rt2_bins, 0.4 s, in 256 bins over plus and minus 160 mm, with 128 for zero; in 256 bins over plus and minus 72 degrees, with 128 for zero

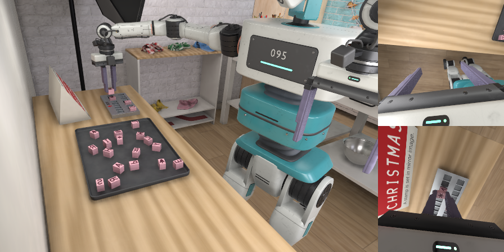R 303 -728 75, 0 1 -100, -100 4 0, 27. L 290 241 255, 0 0 -100, 4 -100 0, 128. Base. Camera 810 375 530, -60 -64 -48, -75 66 6

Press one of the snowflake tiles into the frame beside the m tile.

0 118 111 118 128 128 113 220 128 128 128 128 128 128 0 128 128 128
